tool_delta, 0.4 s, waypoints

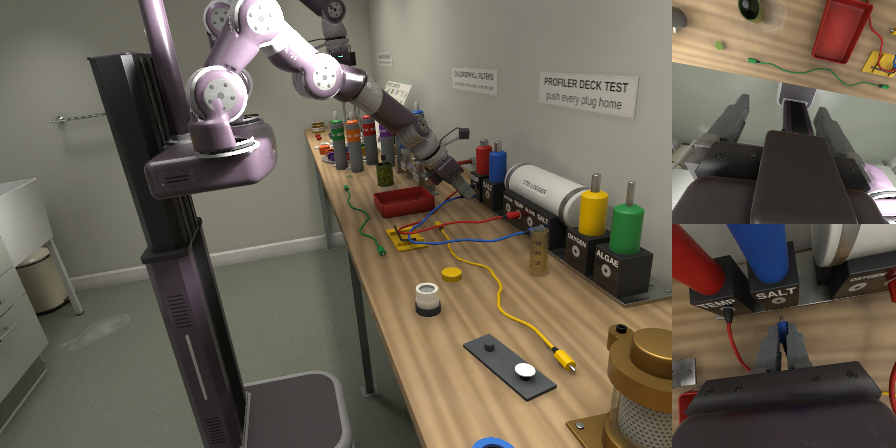R 290 382 1086, 59 80 9, 15 0 -99, 14. L 4 124 1316, 0 100 0, 13 0 -99, 94. Base. Camera 1293, -5 36 93, 99 13 0

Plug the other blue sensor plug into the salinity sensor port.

R498498505499501502486 L500500500500500500500 B500500500
